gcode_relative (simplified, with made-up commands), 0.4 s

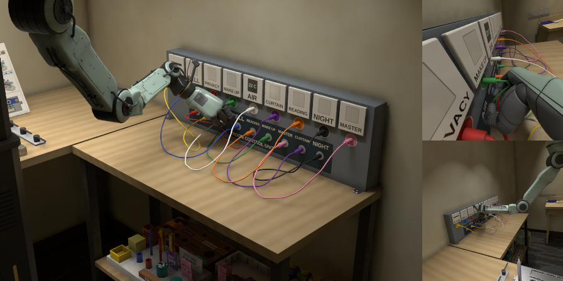R 790 151 890, 70 8 -71, -3 -99 -14, 8, tips 22 37 129, 24 76 131, 8 53 90, -13 48 79. Camera -502 -1263 1620, 60 70 -39, 76 -66 0

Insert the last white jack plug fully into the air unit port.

G91 G1 X-10.1 Y-4.6 Z-0.3 A0.0 B0.0 C0.0 S7.5
